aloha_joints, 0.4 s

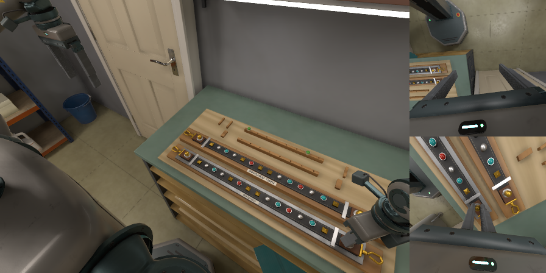R joints 61 87 -70 122 -96 82 -10, 418 -503 60, 1 0 -100, 70 -71 0, 16. L joints 118 73 -85 125 -63 111 -123, 402 397 334, 0 0 -100, 0 100 0, 128. Torso joints 716. Base. Camera 118 -285 666, 54 39 -74, 51 -86 -8
[2.068, 1.276, -1.478, 2.173, -1.104, 1.940, -2.150, 1.00, 1.061, 1.526, -1.227, 2.125, -1.680, 1.432, -0.173, 0.12, 0.716, 0.000, 0.000, 0.000]

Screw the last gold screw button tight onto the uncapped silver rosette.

[2.069, 1.277, -1.478, 2.175, -1.103, 1.940, -2.148, 1.00, 1.024, 1.528, -1.197, 2.126, -1.683, 1.437, 0.890, 0.00, 0.716, 0.000, 0.000, 0.000]
